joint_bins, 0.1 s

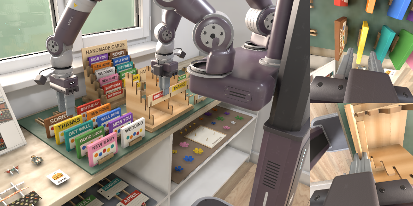R joints -51 32 24 100 -3 25 -36, 297 97 900, 0 -3 -100, 100 0 0, 4. L joints 29 48 16 80 -3 35 -116, 466 423 885, 0 3 -100, -100 -1 0, 36. Torso joints 742. Base. Camera -298 857 1289, 59 -69 -42, -76 -65 1

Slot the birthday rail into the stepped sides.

128 131 129 126 128 126 128 1 128 128 128 128 128 128 128 96 128 128 128 128
